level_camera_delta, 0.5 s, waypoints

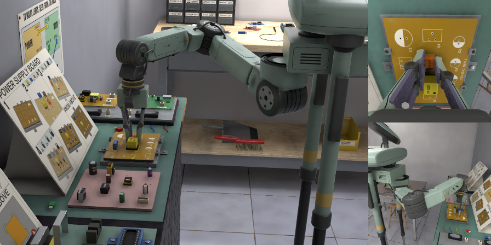R -134 625 1465, 0 100 0, 100 0 -6, 15. Base. Camera 669, 1 37 93, 100 -2 0

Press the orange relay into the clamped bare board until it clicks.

R500500500500500500515
